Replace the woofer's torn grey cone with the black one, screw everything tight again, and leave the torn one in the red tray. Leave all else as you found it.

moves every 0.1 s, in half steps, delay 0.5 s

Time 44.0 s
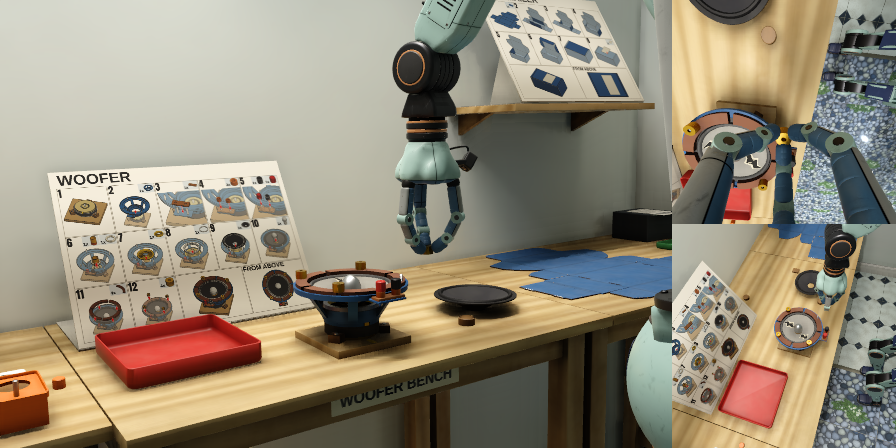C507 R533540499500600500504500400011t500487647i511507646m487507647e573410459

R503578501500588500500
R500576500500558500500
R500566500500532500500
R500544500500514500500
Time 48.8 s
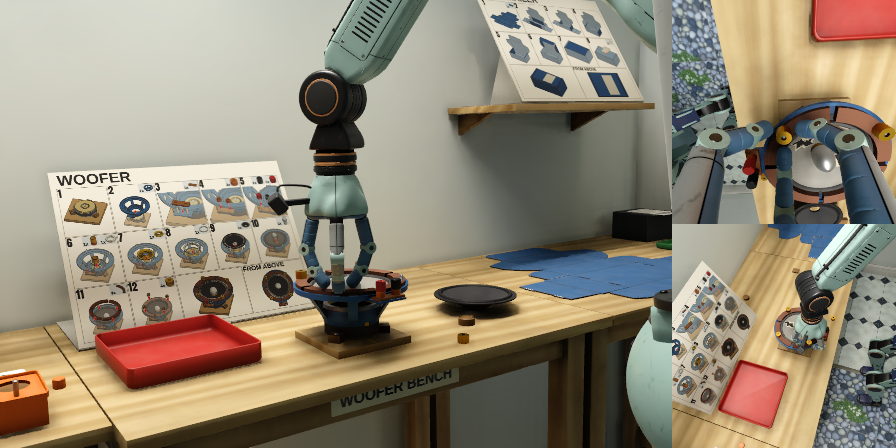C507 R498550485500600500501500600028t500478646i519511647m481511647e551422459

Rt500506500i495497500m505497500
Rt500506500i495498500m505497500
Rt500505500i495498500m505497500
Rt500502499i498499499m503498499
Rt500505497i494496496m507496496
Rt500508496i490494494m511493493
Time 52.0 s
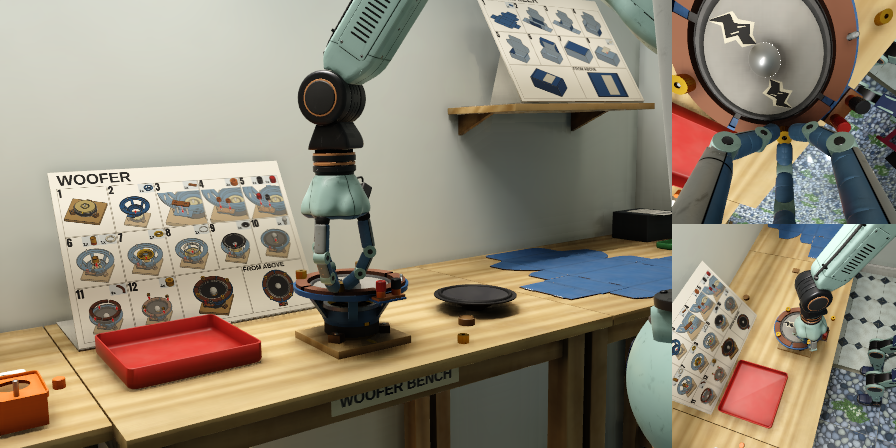C507 R498550485500600500562499422011t500487647i512507646m489507647e551422459

R500500500t500503499i497497498m504498498
Rt500501500i499500500m501500500
Rt500498500i501501500m498501500
Rt500496500i503502500m497502500
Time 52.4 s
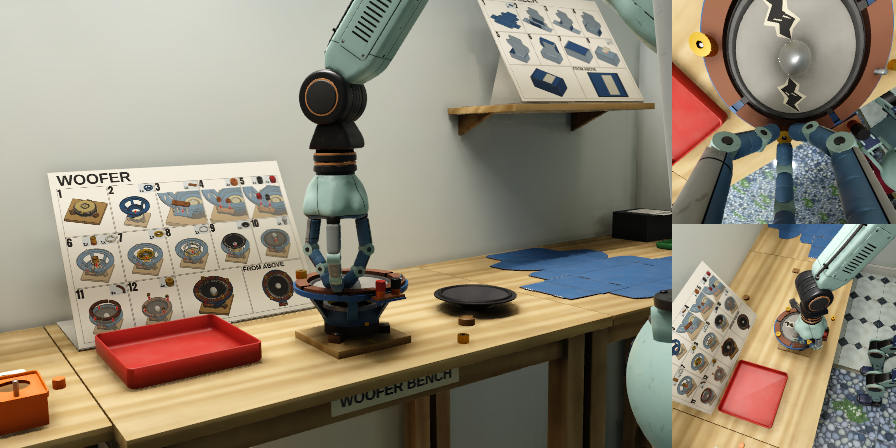C507 R498550485500600500581500441011t500486647i513507646m489507647e551422459

Rt500496499i504502499m496502499
Rt500497500
Rt500498500i501501500
hold
R500500500500522500500
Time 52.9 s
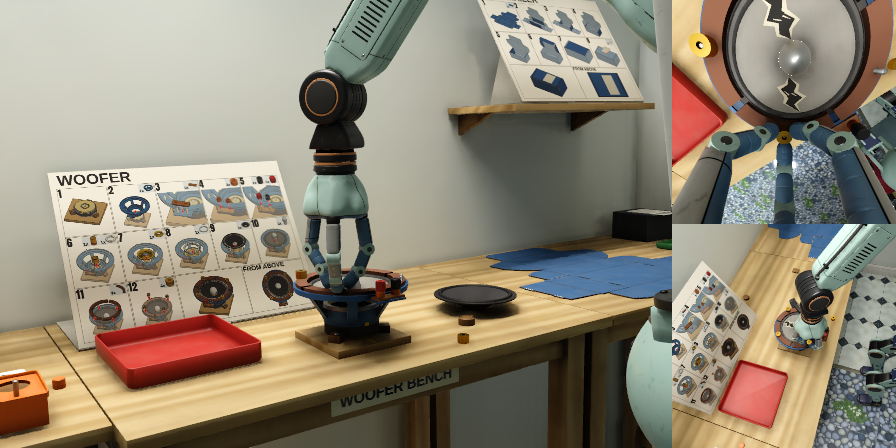C507 R498550485500600500581500441015t500485647i514508647m487508647e551422459

R500500500500564500500m499500500
R500500500500594500500
R500500500500604500500
R500500500500602500500
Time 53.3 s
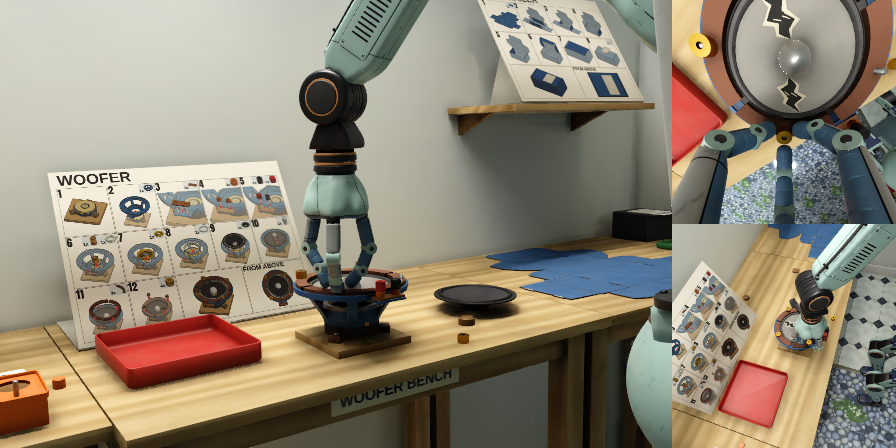C507 R498550485500600500581500441022t500481647i517510646m484510646e551422459

R500500500500604500500
R500500500498604501500
R500500500498604501500
R500500500500602500500
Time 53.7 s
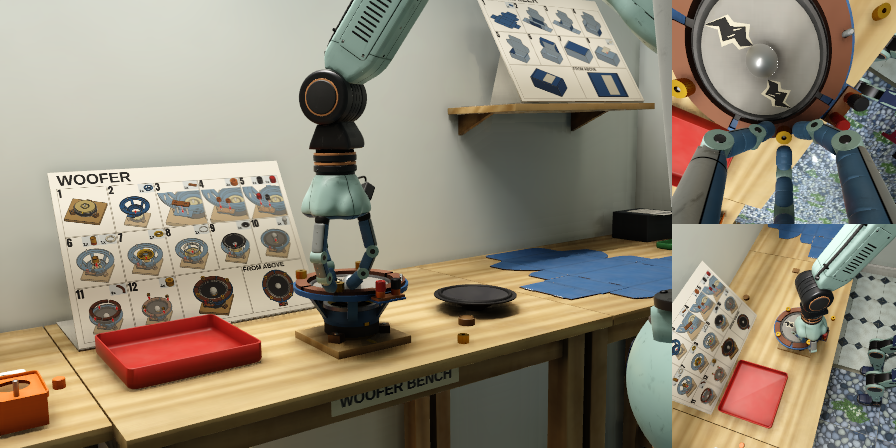C507 R498550485500600500541500409023t500481647i516510646m483510646e551422459

R500500500500602500500
R500500500500604500500
R500500500500604500500
R500500500498604501500
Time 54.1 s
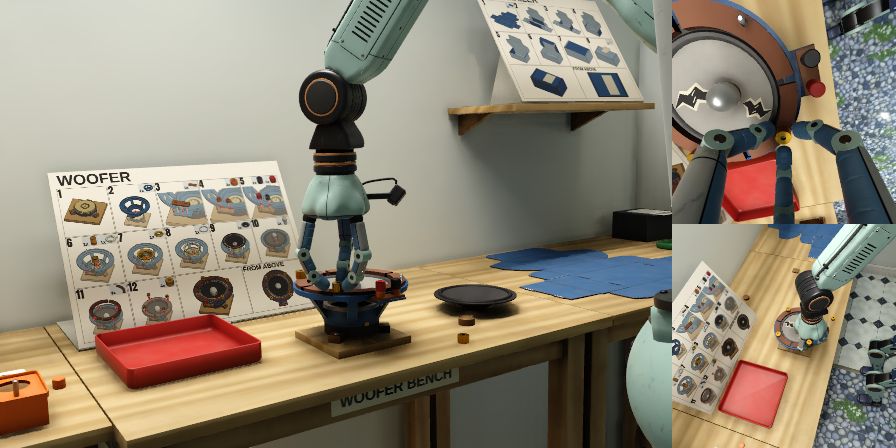C507 R498550485500600500464500407023t500481647i516510646m483510646e551422459

R500500500498604501500
R500500500500604500500
R500500500500604500500
R500500500500604500500
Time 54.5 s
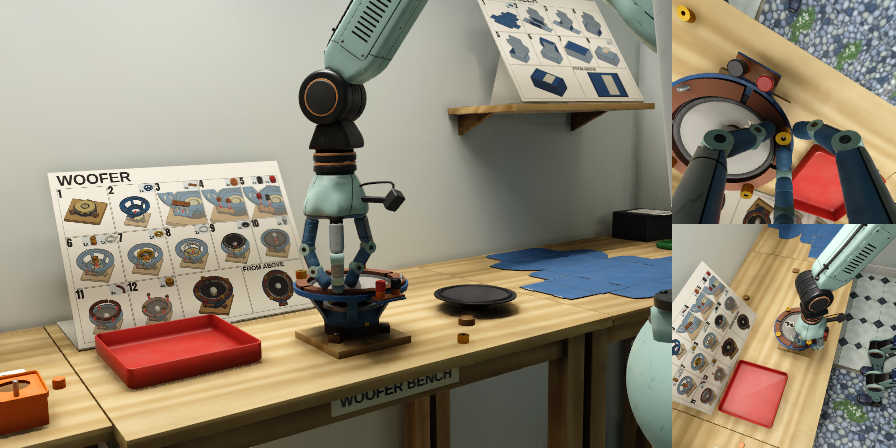C507 R498550485500600500409500459023t500481647i516510646m483510646e551422459

R500500500500604500500
R500500500500604500500
R500500500501604502500
R500500500501604502500
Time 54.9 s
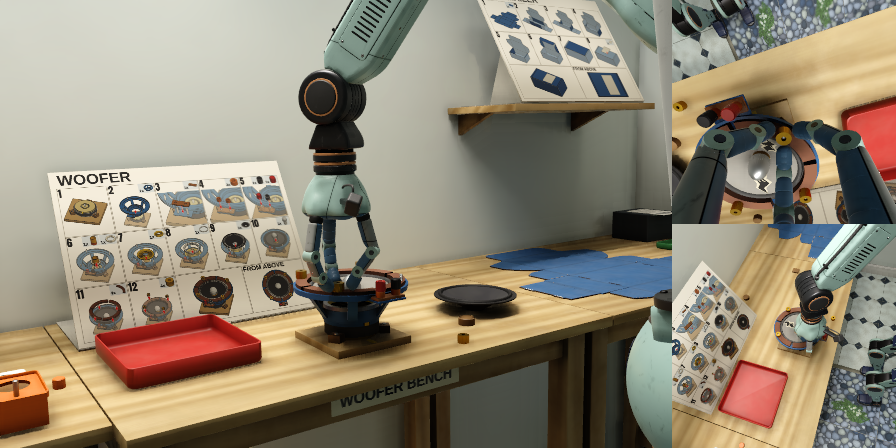C507 R498550485500600500406500535023t500481647i516510646m483510646e551422459

R500500500498604501500
R500500500498602501500
R500500500500604500500
R500500500500602500500
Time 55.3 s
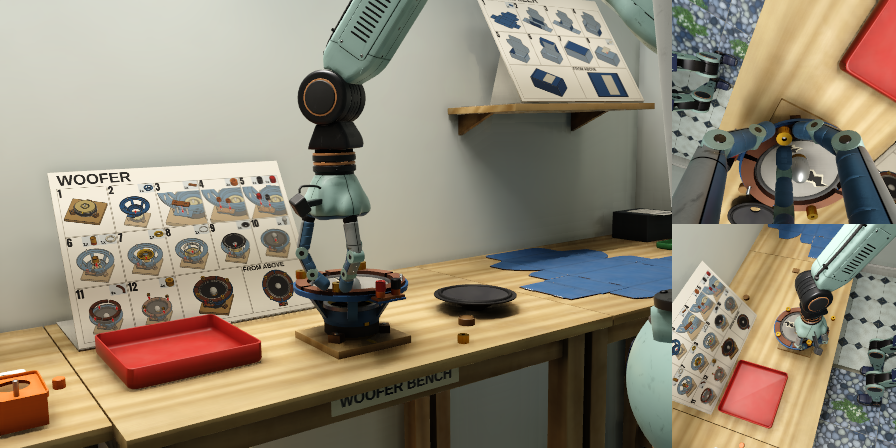C507 R498550485500600500459500591023t500481647i516510646m483510646e551422459

R500500500500602500500
R500500500500602500500
R500500500500602500500
R500500500500602500500
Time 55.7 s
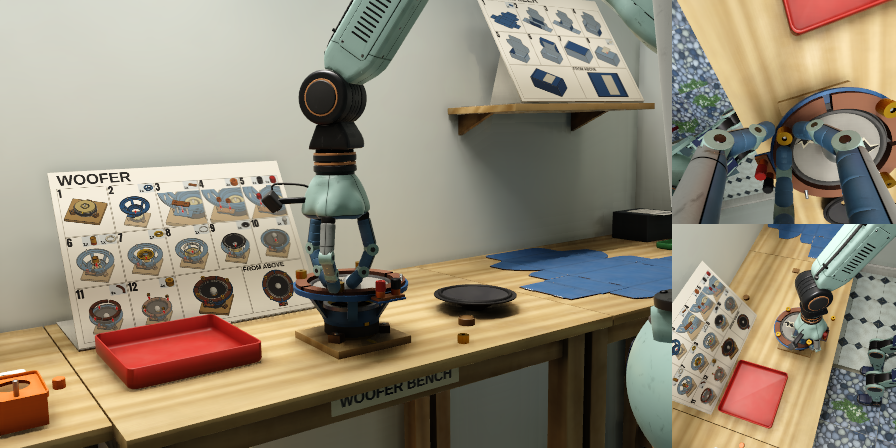C507 R498550485500600500536500593023t500481647i516510646m483510646e551422459

R500500500500604500500
R500500500500580500500
R500500500500538500500
hold
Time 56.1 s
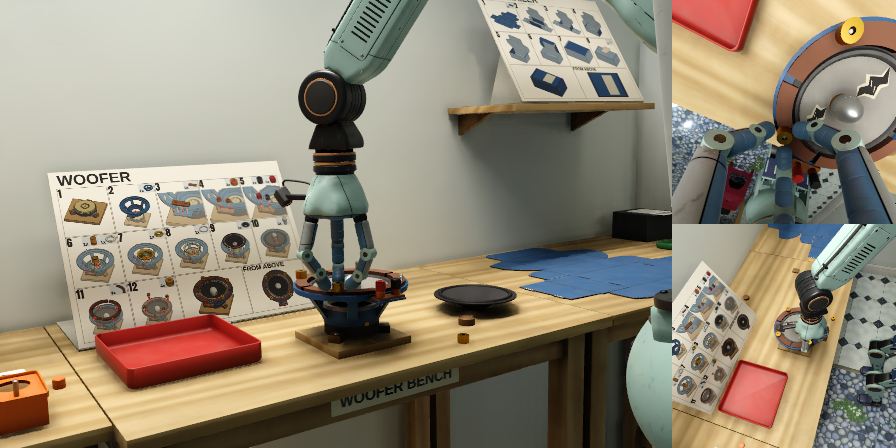C507 R498550485500600500591500540023t500481647i516510646m483510646e551422459

hold
Rt500505500i496498500m504498500
hold
Rt500505500i496497500m504498500
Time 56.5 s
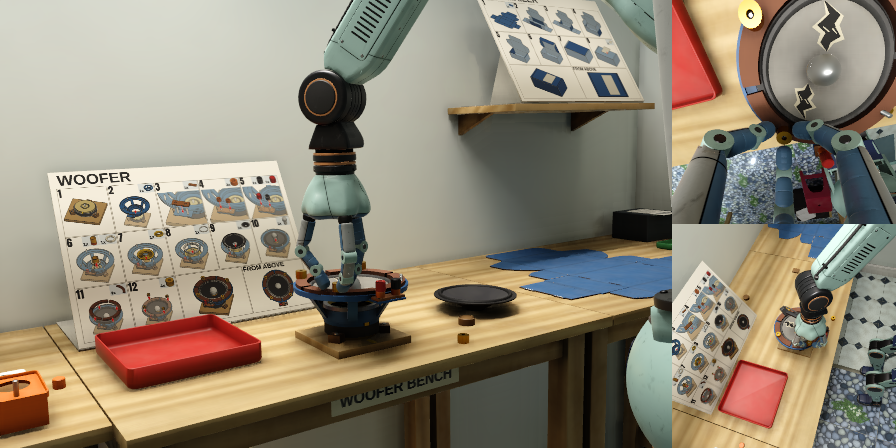C507 R498550485500600500597500477023t500481647i516510646m483510646e551422459

Rt500505500i496497500m504498500
R500500500500492500500t500501500i500499500m504498500
R500500500500456500500t500500499i500500499m504497500
R500500500500418500500t500504498i495497497m503498498
R500500500500400500500t500509496i490494495m507496495
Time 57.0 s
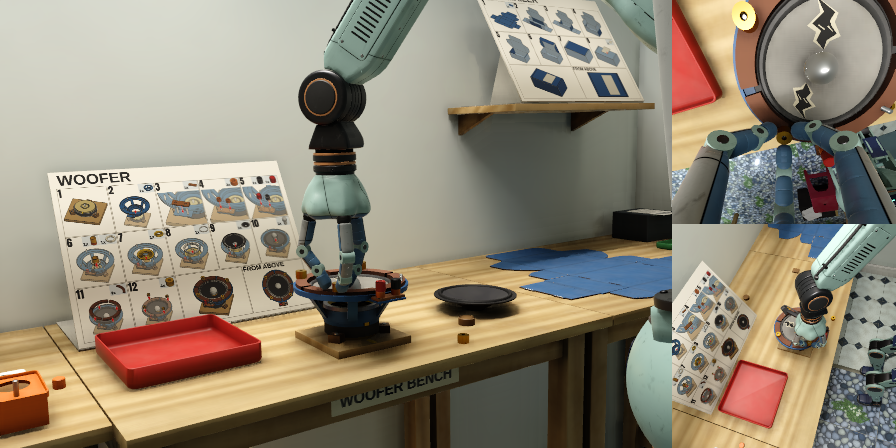C507 R498550485500600500597500476017t500484647i514508647m485509646e551422459

R500500500500396500500t500511495i487492493m511496493
R500500500500396500500t500509496i488492494m512496494
R500500500500396500500m512497494
R500500500500396500500i489491494
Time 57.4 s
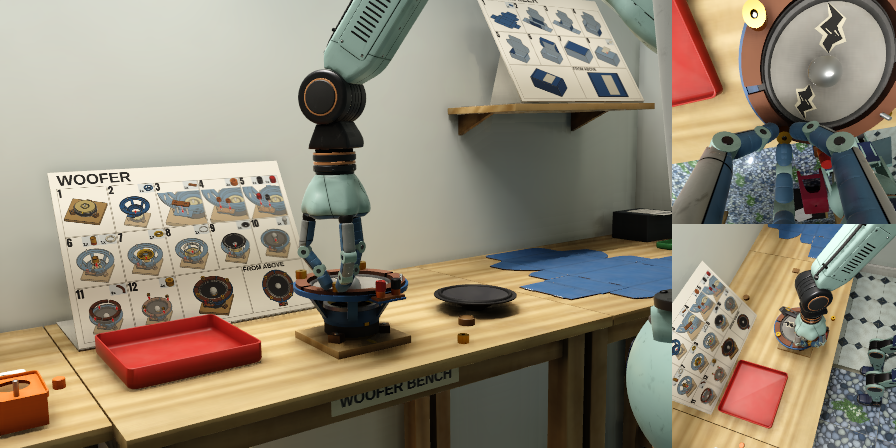C507 R498549485500600500600500490014t500485647i514508647m488507647e551422459

R500500500500396500500i490491494
R500500500500396500500
R500500500500396500500
R500500500500398500500m512498494
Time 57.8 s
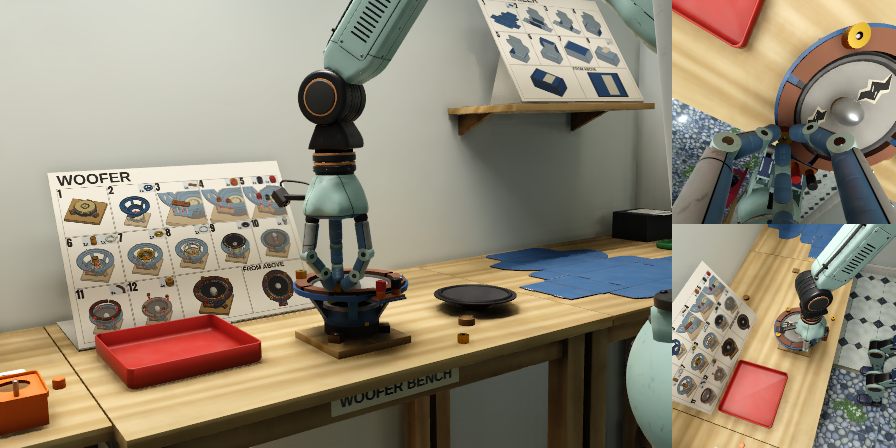C507 R498550485500600500578500562011t500487646i512508646m488505646e551422459

R500500500500398500500
R500500500500396500500
R498500501500396500500
R498500501502396499500
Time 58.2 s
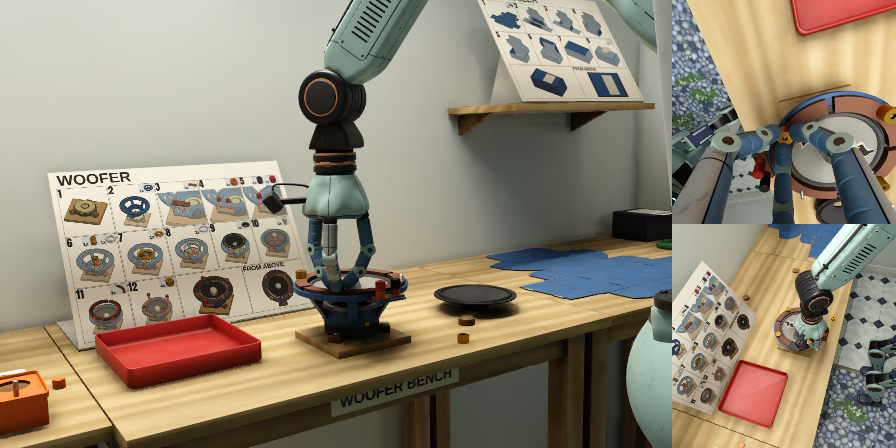C507 R498550485500600500511500599011t500488646i512508647m488506646e551422459

R500500500502396499500
R499500498500396500500
R499500498499398498500m513498494
R499498498501396497500
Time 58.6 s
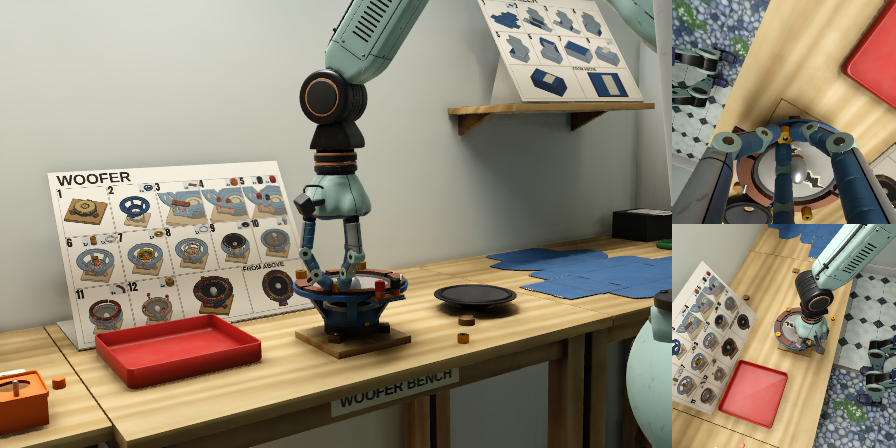C507 R498550485500600500438500578011t500488646i512508647m488506646e552422459

R499498498500396500500
R499500498500398500500
R501500497500398500500
R501498497500396500500
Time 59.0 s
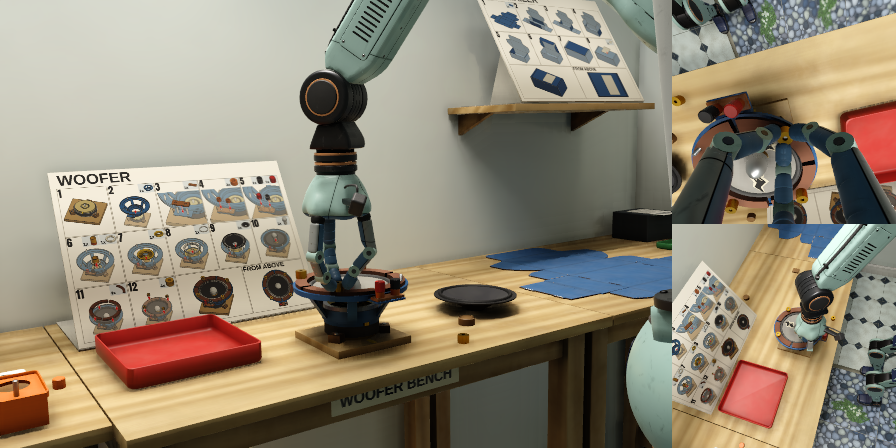C507 R498550485500600500401500512011t500487646i512508647m488506646e552422459

R502500499500396500500
R500500500500396500500
R499498498502396499500
R499500498502396499500
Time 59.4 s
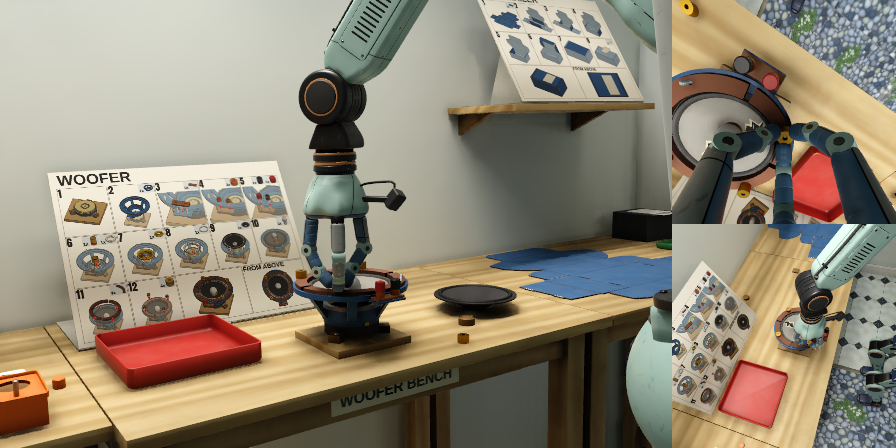C507 R498550485500600500421500438011t500487646i512507647m488506646e551422459

R500500500500396500500
R502500499500396500500
R502500499500402500500
R500500500500442500500
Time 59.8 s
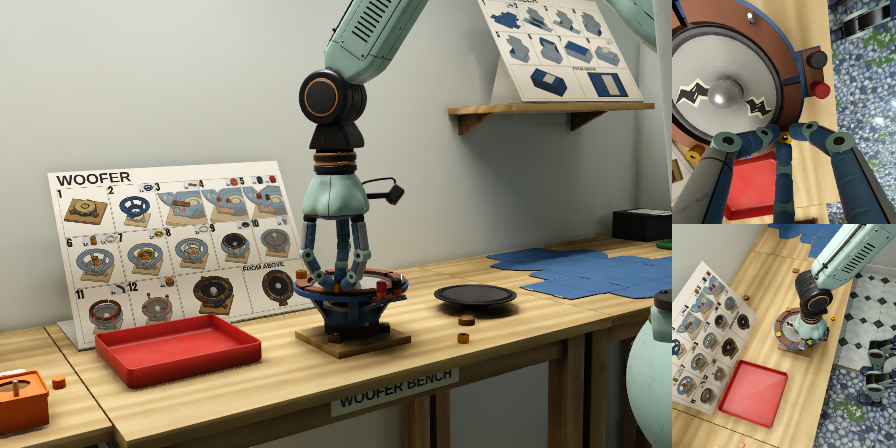C507 R498549485500600500489500401011t500487646i513507647m489507646e551422459

R498500501500480500500
Rt500506497i489493494m510499495
R501500502t500504498i491494495m508499497
hold
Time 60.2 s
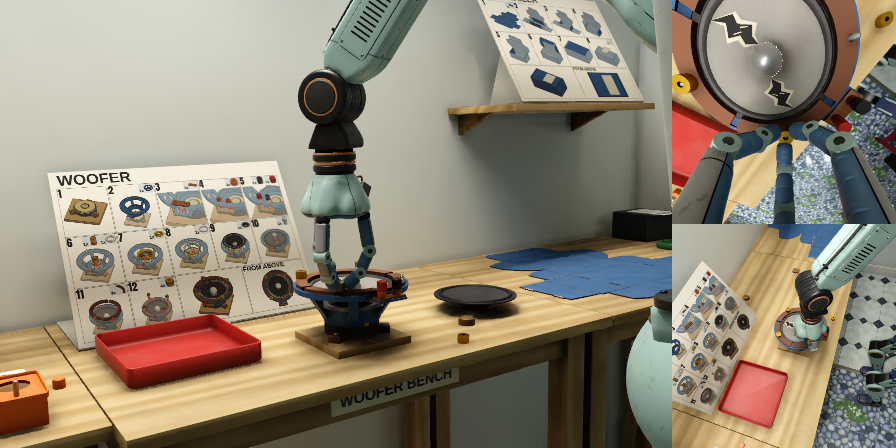C507 R498549485500600500563500422011t500488646i513507647m489507646e551422459

hold
R500500500t500504498i492495496m506499497
Rt500501500i497498499m502500499
Rt500499500i501501500m499501500
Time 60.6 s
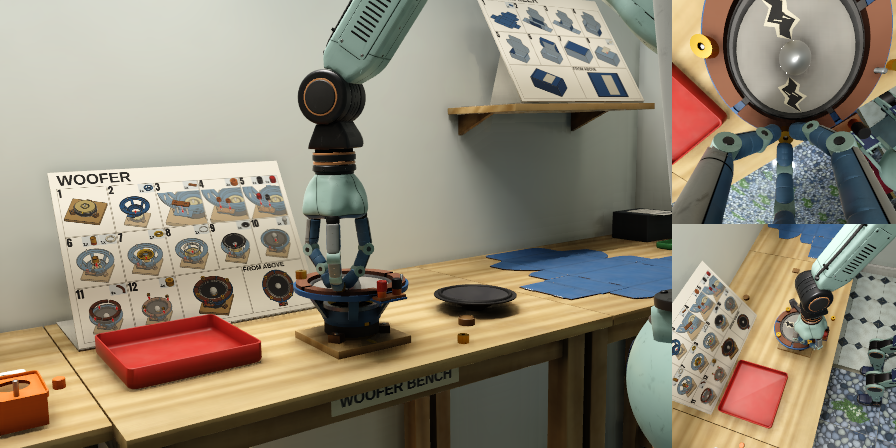C507 R498549485500600500581500442011t500488646i513507647m489507646e551422459

Rt500497500i503502500m497502500
Rt500495500i504502500m496502500
Rm497502500
Rt500497500i502501500m498501500
Rt500498500m499500500
R500500500500508500500m499500500
R500500500500544500500i499500500
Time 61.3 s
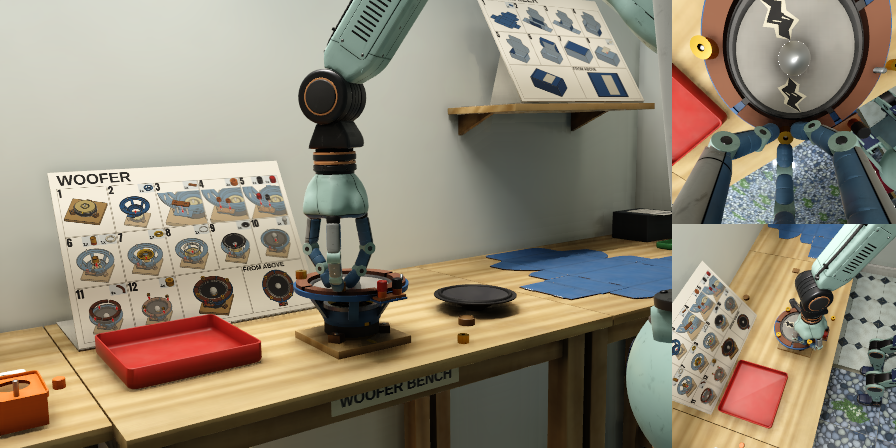C507 R498549485500600500581500441016t500485647i515509647m487509646e551422459

R500500500500582500500
R500500500500600500500
R500500500500602500500
R500500500500604500500
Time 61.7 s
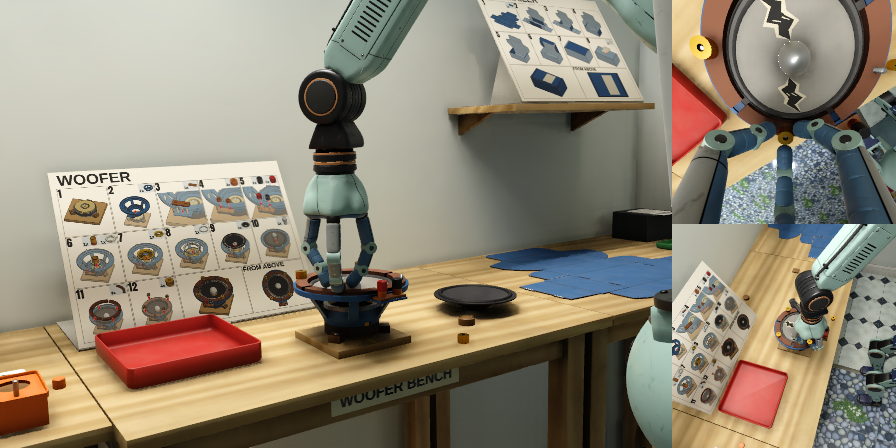C507 R498549485500600500581500441022t500481647i517510647m484510646e551422459

R500500500501604502500
R500500500501604502500
R500500500498602501500
R500500500498602501500
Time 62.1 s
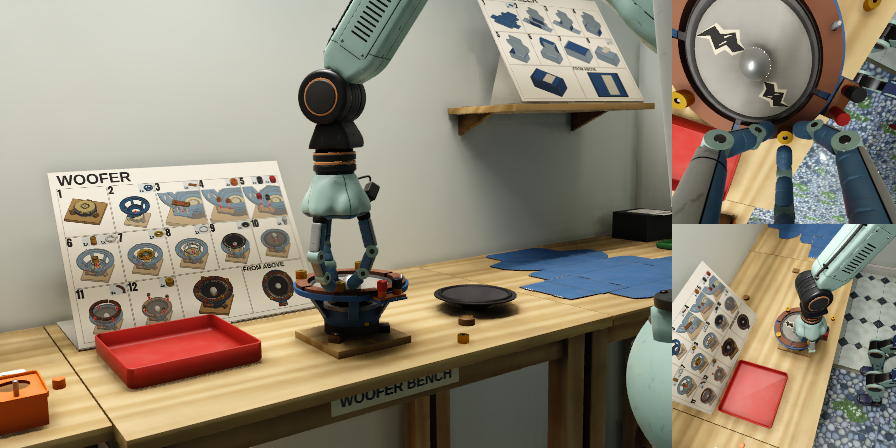C507 R498549485500600500532500405023t500481647i517510647m484510646e551422459

R500500500500602500500
R500500500500604500500
R500500500500604500500
R500500500500604500500
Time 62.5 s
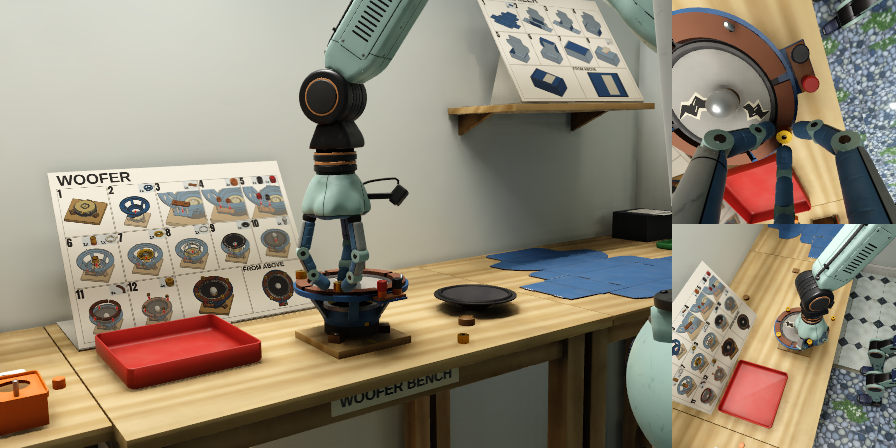C507 R498549485500600500455500411023t500481647i517510647m484510646e552422459

R500500500498604501500
R500500500498604501500
R500500500500604500500
R500500500500604500500
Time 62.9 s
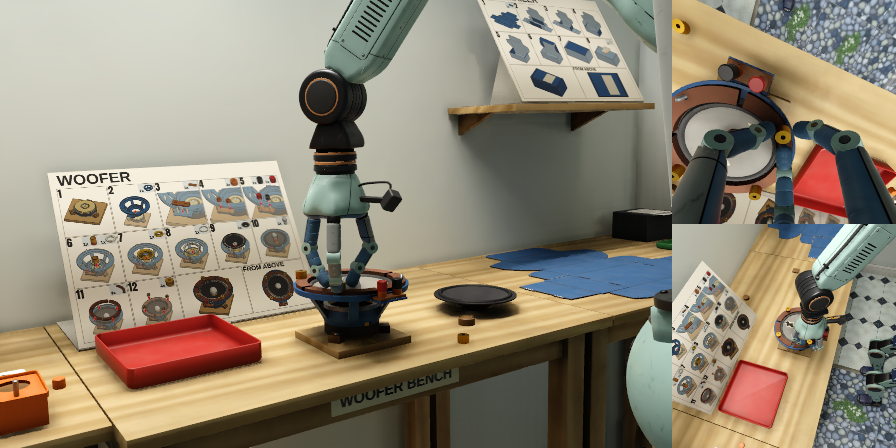C507 R498549485500600500405500468023t500481647i517510647m484510646e552422459

R500500500500604500500
R500500500500602500500
R500500500501602502500
R500500500501604502500
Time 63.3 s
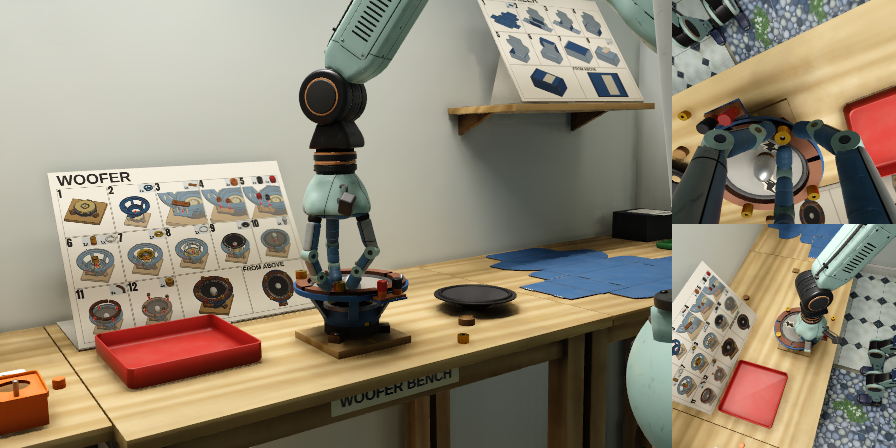C507 R498549485500600500411500545023t500481647i517510647m484510646e552422459

R500500500500604500500
R500500500500602500500
R500500500500602500500
R500500500500602500500
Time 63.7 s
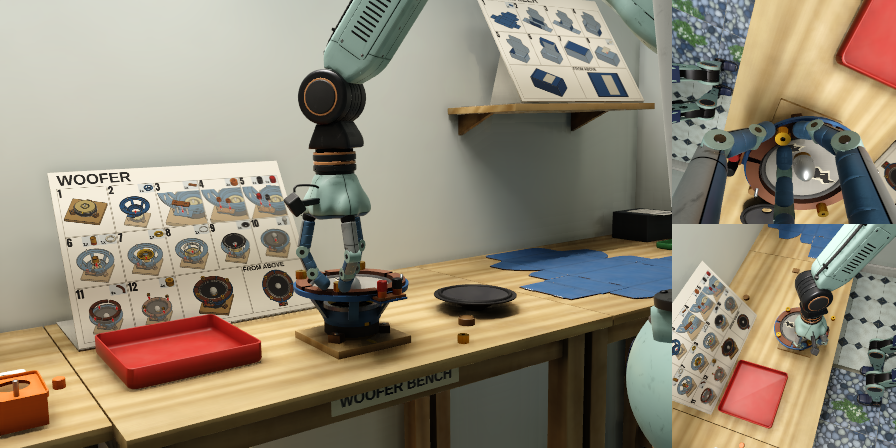C507 R498549485500600500468500595023t500481647i517510647m484510646e551422459

R500500500501602502500
R500500500501602502500
R500500500500602500500
R500500500500604500500
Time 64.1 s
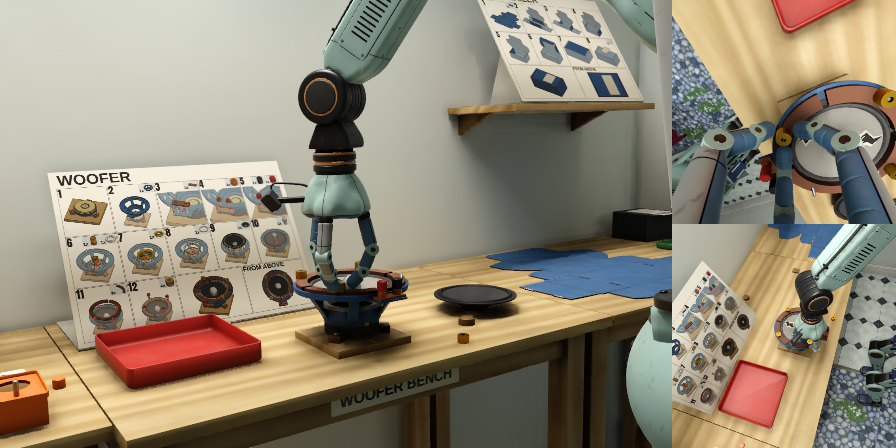C507 R498549485500600500545500589023t500481647i517510647m484510646e551422459

R500500500500596500500
R500500500500558500500
hold
R500500500500504500500
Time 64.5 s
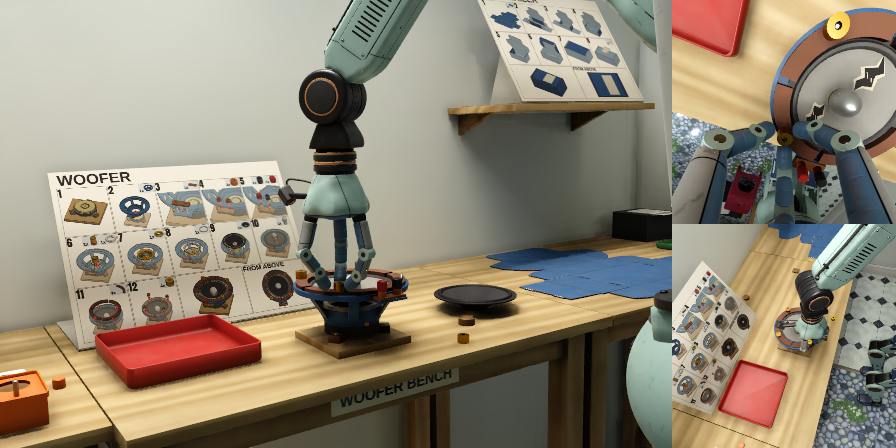C507 R498549485500600500595500532023t500481647i517510647m484510646e551422459

hold
hold
Rt500505500i495497500m504497500
R502500499
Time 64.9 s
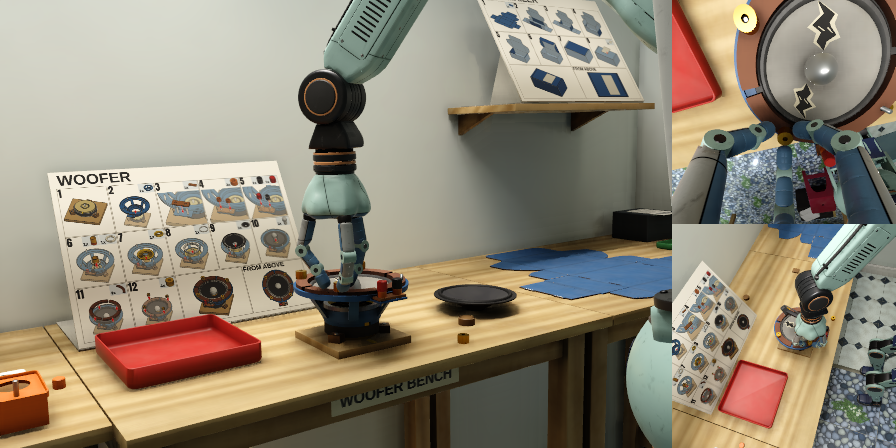C507 R498549485500600500597500476023t500481647i517510647m484510646e551422459

Rt500505500i495497499
Rt500505500i499499499m504497500
Rt500503500m501500500
R500500500t500503498i494497497m504498498
Rt500506496i489494495m508495495
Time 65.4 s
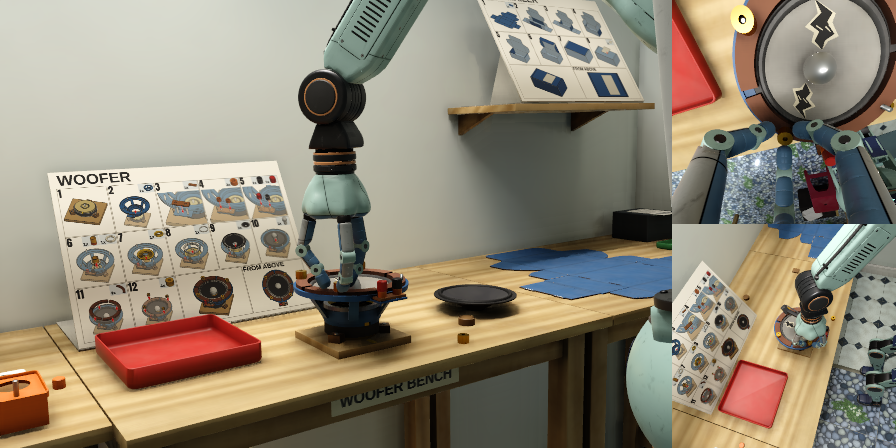C507 R498549485500600500597500475021t500481647i516510647m484510646e551422459

R500500500500492500500
R500500500500456500500i491495496m507496496
R500498500500418500500
R500498500500400500500m508497496
R500500500500396500500t500507497i491494495m510496495
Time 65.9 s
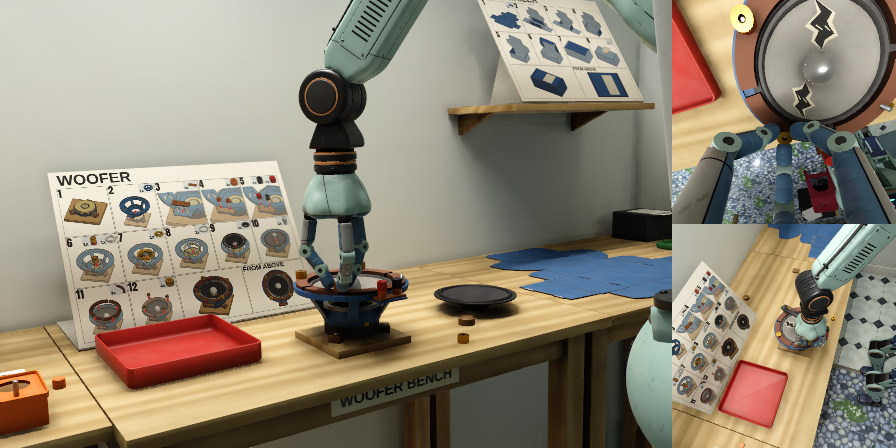C507 R498549485500600500597500476013t500486647i513508647m487508647e551422459

R500500500500398500500t500508496i490493494m511495494
R500498500500396500500m512495494
R500498500500398500500
R500500500500396500500i490493494
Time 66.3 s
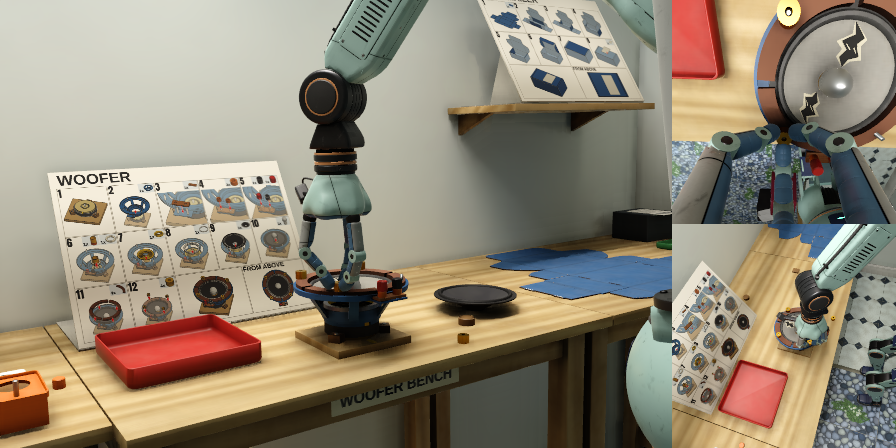C507 R498549485500600500598500518012t500487646i512508647m487507646e552422459

R500500500500396500500
R500500500500398500500
R500498500500396500500
R500498500499398498500
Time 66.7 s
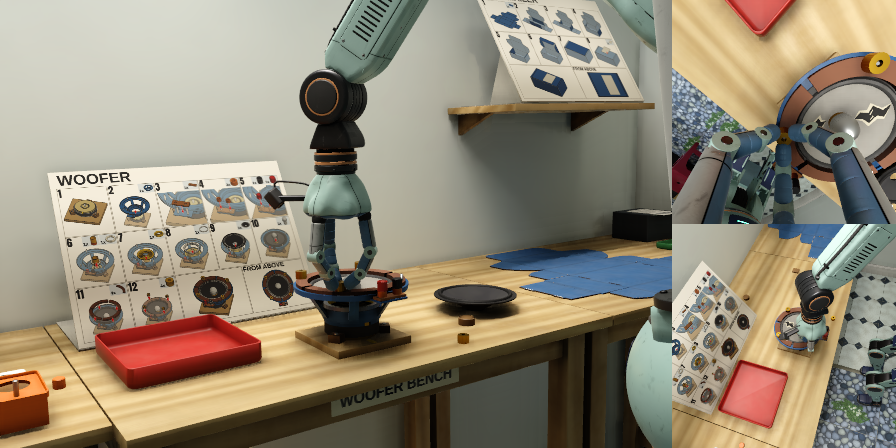C507 R498549485500600500557500582011t500487646i512507646m487506646e552422459

R500500500499396498500
R500500500500396500500
R500498500500396500500
R501498502502396499500
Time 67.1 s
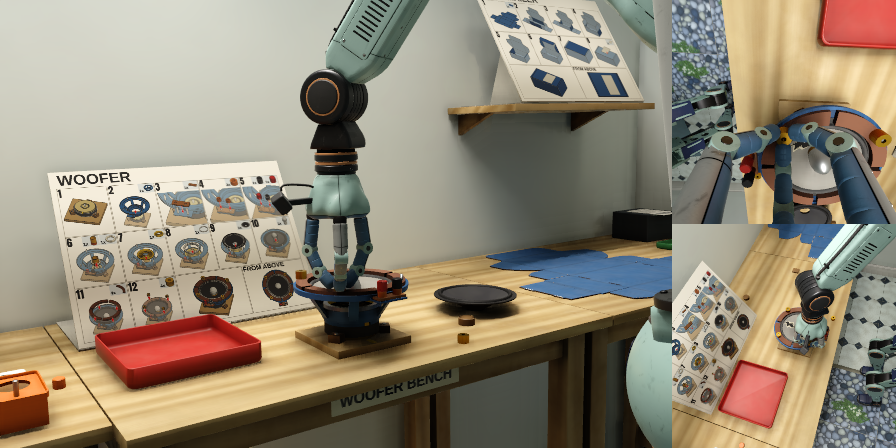C507 R498549485500600500482500598011t500487646i512507646m487506646e552422459

R500500500500398500500
R500500500500396500500
R500500500500398500500
R500498500500396500500
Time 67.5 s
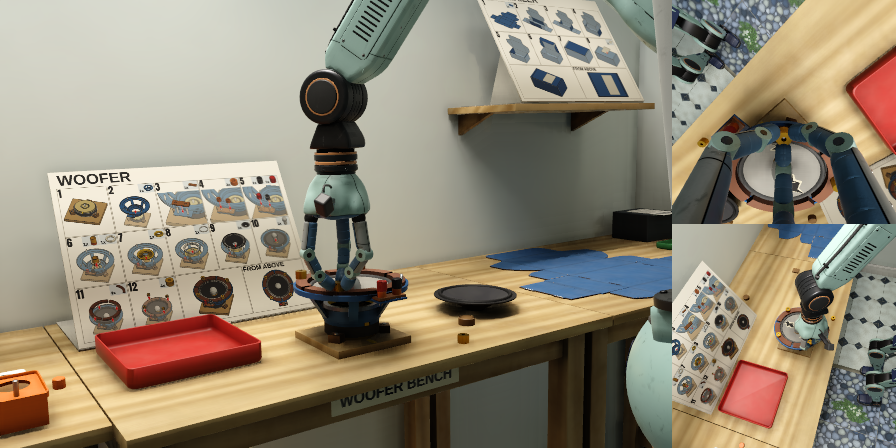C507 R498549485500600500417500556011t500487646i512507646m487506646e552422459

R500498500502396499500i491493495m512496494
R500498500502396499500
R500500500500396500500
R500500500500398500500
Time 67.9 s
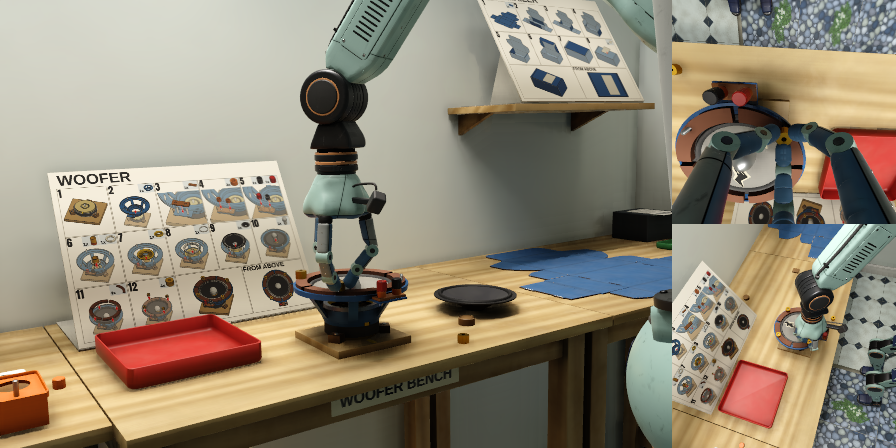C507 R498549485500600500402500482011t500487646i512507646m487506646e552422459

R500498500500398500500
R500498500500396500500
R500498500502396499500
R499500498502396499500
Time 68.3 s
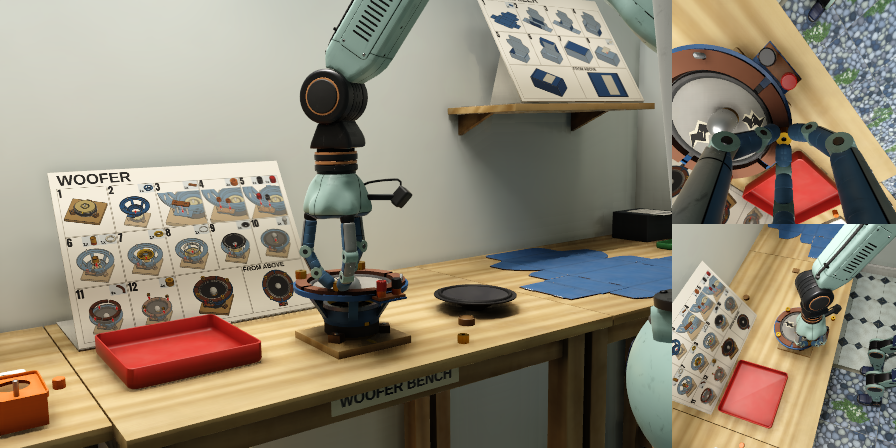C507 R498549485500600500444500417011t500487646i512507646m488507646e552422459

R499500498500396500500
R500498500500404500500
R500498500500442500500
R500500500500480500500
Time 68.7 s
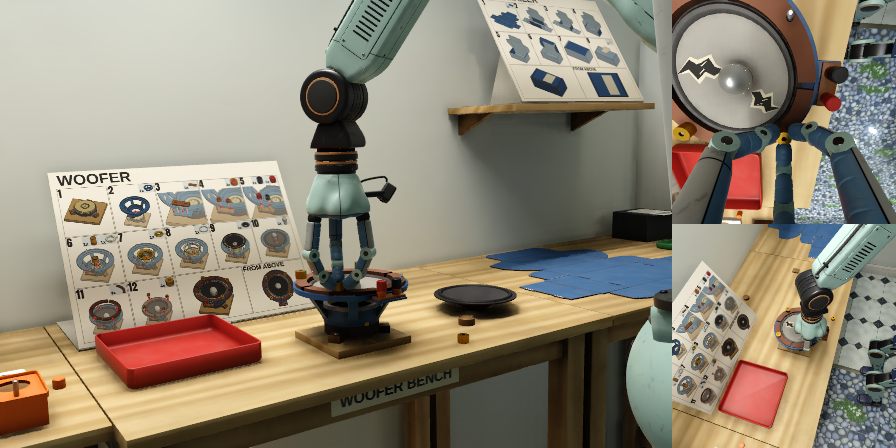C507 R498549485500600500518500402011t500487646i512507647m488507646e552422459

Rt500507497i491495495m510496495
Rt500505498i493496497m508497496
Rt500504498i494497497m506498497
Rt500502499i498499499m502499499
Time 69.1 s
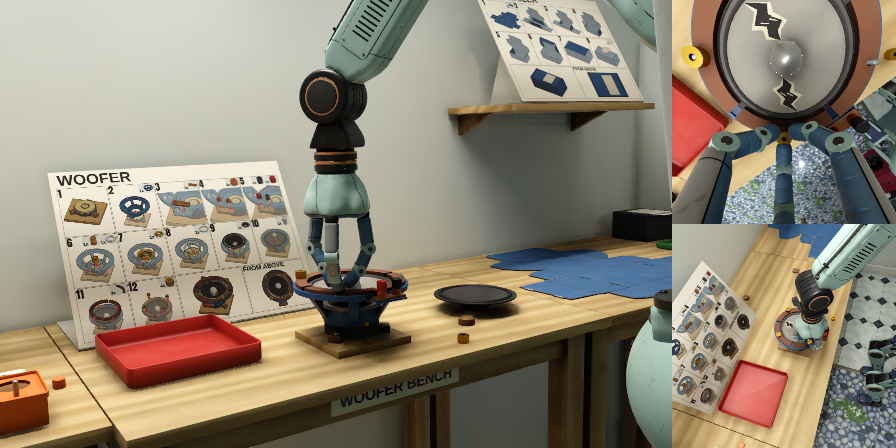C507 R498549485500600500579500438011t500487646i512507647m488507646e552422459

Rt500499500i501500500m499500500
Rt500497500i503501500m498501500
Rt500496500i504501500m497502500
hold
Ri502502500
Rt500499500
R500500500500506500500t500499500
R500500500500544500500
